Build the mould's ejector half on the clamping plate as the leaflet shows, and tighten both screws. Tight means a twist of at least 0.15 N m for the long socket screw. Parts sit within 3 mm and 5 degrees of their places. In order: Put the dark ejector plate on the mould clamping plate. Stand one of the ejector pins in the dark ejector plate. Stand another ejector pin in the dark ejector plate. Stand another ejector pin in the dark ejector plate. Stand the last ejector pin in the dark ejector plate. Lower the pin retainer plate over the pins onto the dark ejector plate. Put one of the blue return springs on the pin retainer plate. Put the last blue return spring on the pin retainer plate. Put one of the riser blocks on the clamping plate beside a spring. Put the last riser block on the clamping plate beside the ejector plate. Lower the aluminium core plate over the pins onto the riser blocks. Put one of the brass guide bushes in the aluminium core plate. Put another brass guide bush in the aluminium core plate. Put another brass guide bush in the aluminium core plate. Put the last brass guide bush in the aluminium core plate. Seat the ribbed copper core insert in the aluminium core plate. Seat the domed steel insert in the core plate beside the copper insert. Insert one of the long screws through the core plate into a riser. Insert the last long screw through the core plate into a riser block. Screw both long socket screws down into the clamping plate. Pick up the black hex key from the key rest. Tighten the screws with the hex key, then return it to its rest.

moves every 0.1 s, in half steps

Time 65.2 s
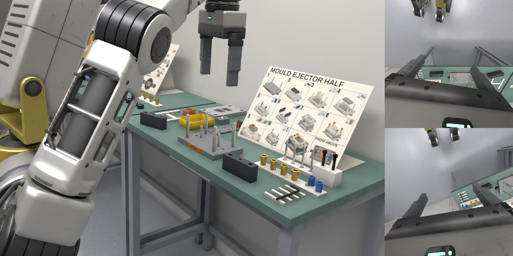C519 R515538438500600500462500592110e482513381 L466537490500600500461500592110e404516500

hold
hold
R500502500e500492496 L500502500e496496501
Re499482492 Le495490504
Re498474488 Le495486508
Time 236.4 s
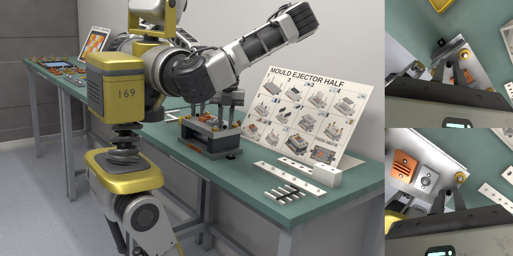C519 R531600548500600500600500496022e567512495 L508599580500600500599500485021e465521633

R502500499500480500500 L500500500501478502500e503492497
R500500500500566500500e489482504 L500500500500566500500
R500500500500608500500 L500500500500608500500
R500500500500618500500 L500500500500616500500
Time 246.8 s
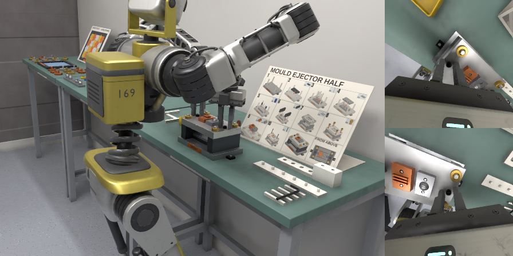C519 R531600548500600500597500475021e567512495 L508600580500600500594500465021e465522633

R500500500500400500486e508516499 L500500500500400500486
R501500502500480500500 L500500500500480500500
R501500502500566500500 L500500500500566500500
R501500502500608500500 L500500500500608500500e502506499
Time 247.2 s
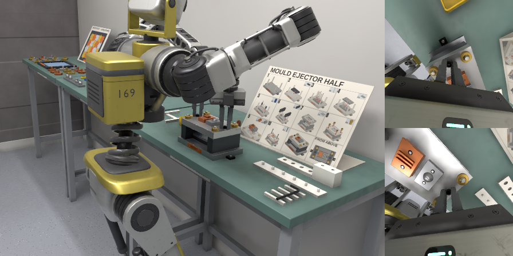C519 R531600548500600500600500493013e567513495 L508599580500600500598500482012e465522633

R501500502500616500500 L500500500500616500500
R501500502500618500500 L500500500500616500500
R501500502499618498500e477466508 L500500500500616500500e501506502
R503500501499618498500 L500500500500618500500
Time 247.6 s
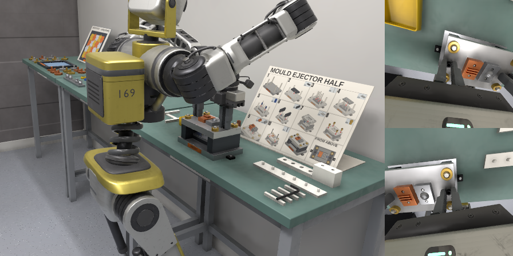C519 R531600548499600500560500420013e564507496 L509600580500600500550500414012e465523633

R503500501500618500500 L498500501500618500500
R503500501500618500500 L498500501500616500500e498504501
R502500499499602498510 L498500501500600500510
R502500499499522498509 L498500501500520500509
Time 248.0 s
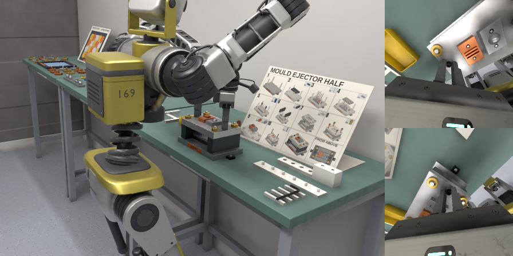C519 R531600548499600500482500402023e559501497 L508600580500600500471500404023e465524634

R500500500500436500500 L501500502500434500500
R500500500500394500500e521524494 L502500499500392500500e501490497
R500500500502384499500 L502500499500384500500
R500500500502384499500 L500498500500384500500
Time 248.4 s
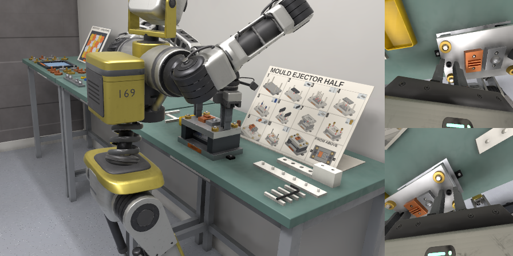C519 R531600548500600500544500410022e563506496 L509600580500600500534500406021e465523633

R500500500500384500500 L500500500500384500500e501492497
R500500500499384498500 L500500500500382500500
R500500500499384498500 L500500500500382500500
R500500500500384500500e513522495 L500500500498384501500e500490496
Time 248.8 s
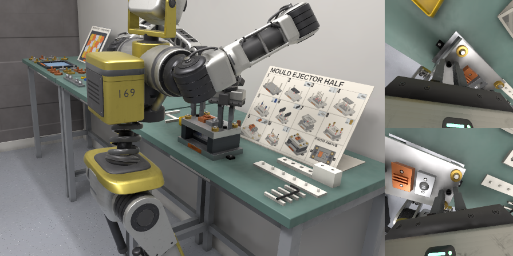C519 R531600548500600500597500475022e567512495 L508599580500600500594500465021e465522633

R500500500500400500486 L500500500498400501486
R500500500500480500500 L500500500501480502500
R500500500500566500500 L500500500500566500500
R500500500500608500500e486476503 L500500500500608500500e501506502
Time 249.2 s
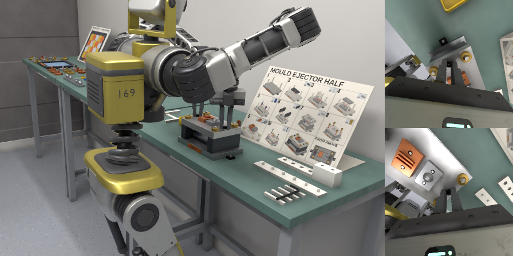C519 R531600548500600500600500492012e567513495 L508600580500600500598500482012e465522633

R500500500500616500500 L500500500500616500500
R500500500500616500500 L500500500502616499500
R500500500500616500504e479470506 L500500500500616500504e499506503
R500500500500616500500 L498500501500618500500
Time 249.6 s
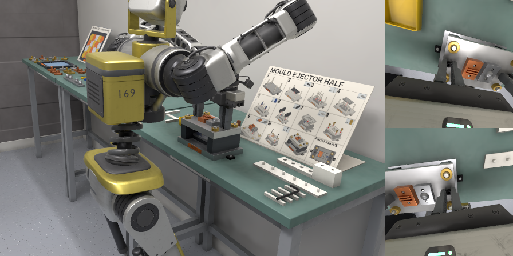C519 R531600548500600500559500419012e564507496 L509600580500600500550500414012e465523633

R500500500500616500500 L498500501500618500500
R500500500500616500500 L498500501500616500500e499504503
R502500499500600500510 L498500501500600500510
R502500499500520500509 L498500501500520500509
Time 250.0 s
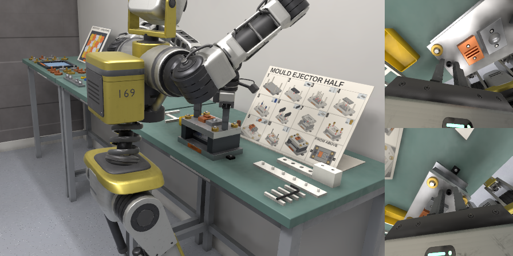C519 R531600548500600500481500402022e559501498 L508600580500600500471500404022e465524634

R500500500500434500500 L500500500500434500500
R500500500500392500500 L502500499500392500500e501490497
R500500500500384500500 L500500500500384500500
R500500500500384500500 L500498500500384500500
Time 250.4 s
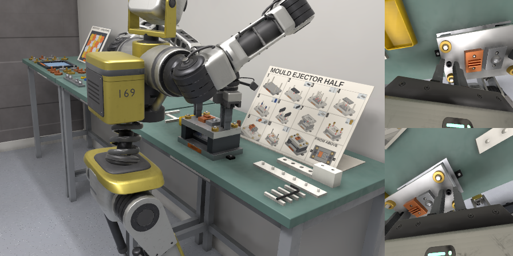C519 R531600548500600500544500410021e563506496 L508600580500600500534500406021e465523634

R501500502500384500500e515524494 L500500500500384500500e501490497
R501500502500384500500 L502500499500384500500
R500500500500384500500 L500500500500382500500
R500500500502384499500 L500500500498382501500e500490496
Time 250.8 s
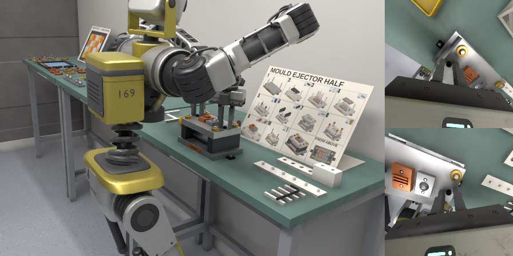C519 R531600548500600499597500475021e567512495 L508599580500600500594500465021e465522633

R500500500502392499500 L500500500498392501500
R500500500500432500500 L500500500500432500500
R500500500500474500500
L500500500500496500500
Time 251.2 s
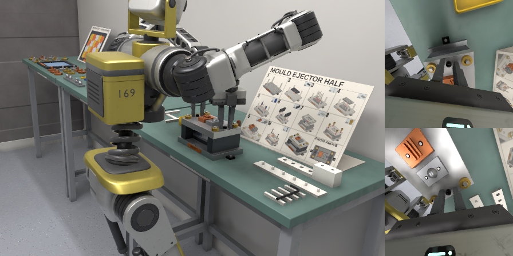C519 R531600548500600500596500527021e569516494 L508600580500600500599500516021e465521633

hold
hold
R500500500500548500487 L500500500500548500487
R500500500500596500500e485476506 L500500500500596500500
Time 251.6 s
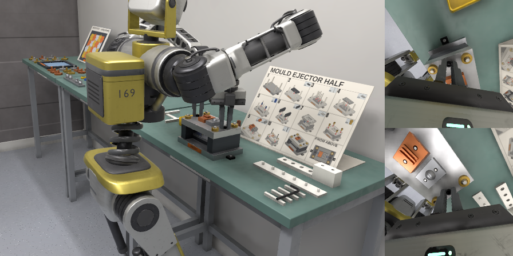C519 R531600548500600500600500504012e569515494 L508599580500600500600500493012e465521633

R500500500500616500500 L500500500500616500500e501504502
R500500500500616500500 L500500500500616500500
R500500500500616500496 L500500500502616499495
R500500500498616501500 L500500500502616499500
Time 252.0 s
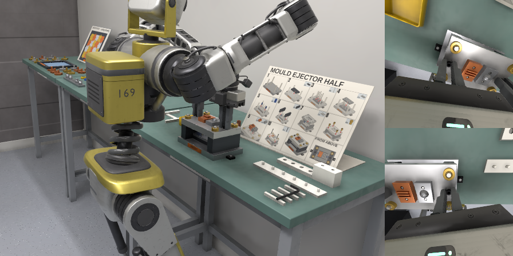C519 R531600548500600500568500426012e565509495 L508600580500600500560500420012e465523633

R500500500500616500500e477470508 L500500500500618500500e498504501
R500500500500618500500 L500500500500618500500
R500500500500616500500 L500500500500616500500
R500500500500600500510 L500500500500600500510
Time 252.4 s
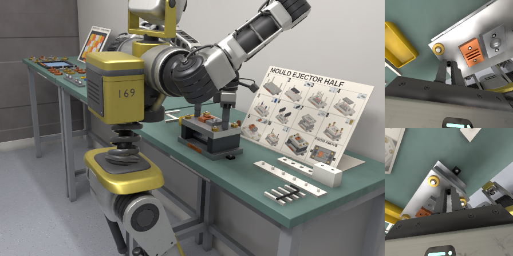C519 R531600549500600500489500401022e560503497 L508600580500600500478500402016e465524634

R500500500500520500509 L500500500500520500509e498498501
R500500500500434500500 L498500501500434500500
R502500499500392500500 L500500500500392500500e497490499
R502500499500384500500e519526495 L500500500500384500500
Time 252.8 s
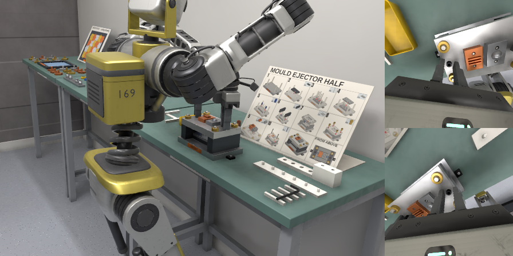C519 R531600548500600500534500406021e562505496 L508600580500600500523500403021e465524634

R500500500500384500500 L500500500500384500500
R500500500500384500500 L500500500500384500500
R500500500499384498500 L501500502500384500500e499492498
R500500500499384498500 L500500500500382500500
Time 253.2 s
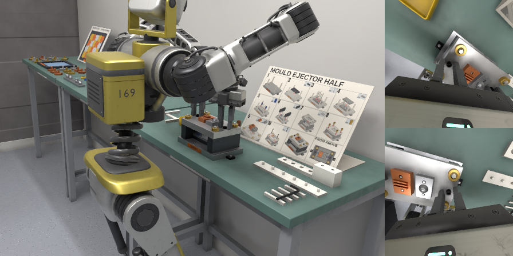C519 R531599548500600500594500465021e566511495 L508599580500600500589500455021e465522633

R500500500500384500500 L500500500500382500500e500488496
R500500500500400500487 L500500500498400501486
R500500500500480500500 L502500499500480500500
R500500500500566500500e492484503 L500500500500566500500
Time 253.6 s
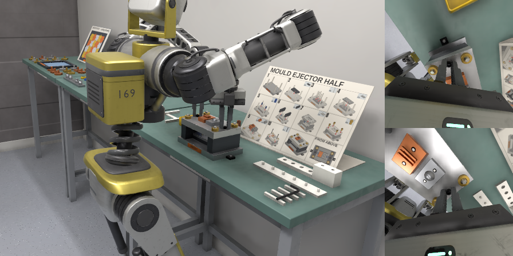C519 R531600548500600500600500502013e568515494 L508600580500600500600500492012e465521633

R500500500500608500500 L500500500500608500500
R500500500500616500495 L500500500500616500500e499506503
R500500500500616500500e482472504 L500500500500618500500
R500500500500616500500 L500500500500618500500
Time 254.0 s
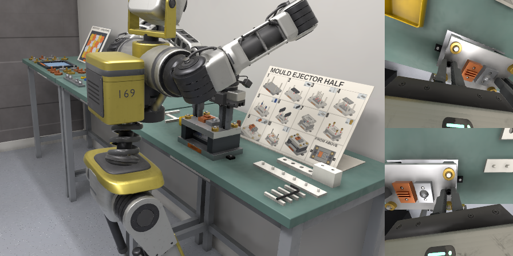C519 R531600548500600500567500426013e565509495 L509600580500600500559500419012e465523633

R500500500500616500500 L498500501500616500500
R502500499500616500500 L498498501499616498500e494504502
R502500499500616500500e472466510 L498498501499616498500
R502500499500608500500 L498498501502608499500
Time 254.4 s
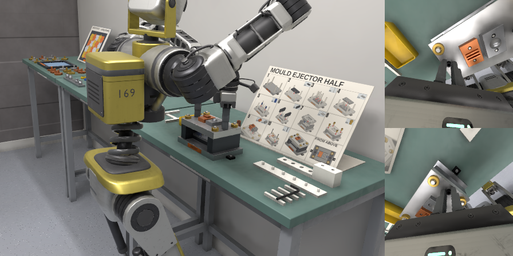C519 R531600548499600500488500401013e561503497 L508600580500600500478500402012e465524634

R502500499499568498500 L500498500502568499500
R500500500499526498510 L501498502500526500510
R500500500500504500509 L500498500500504500509
L500500500
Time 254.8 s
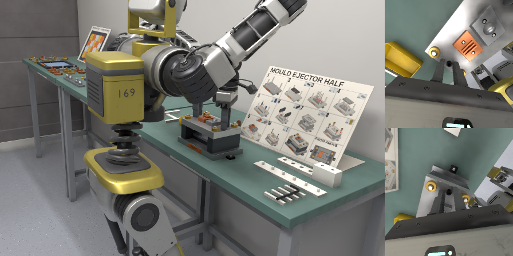C519 R531600548500600500468500405022e558500498 L508599580500600500459500409021e465525634

R500500500
hold
hold
R500484500 L500500500498454501500
R499468498500498500500 L500500500498406501500
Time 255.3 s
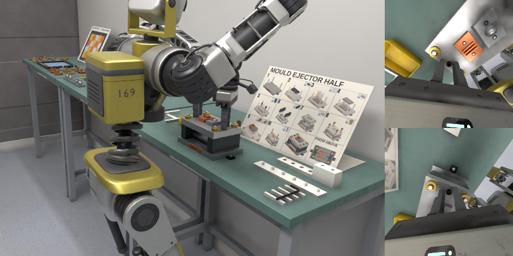C519 R531598548500600500469500405022e558500497 L508600580500600500471500404021e465525634

R504464492499488503500 L500500500500386500500e502490495
R511470483496472506500 L500500500500386500500
R519486472495452510500 L502500499500386500500
R522502462494438513500 L500500500500386500500e501490497
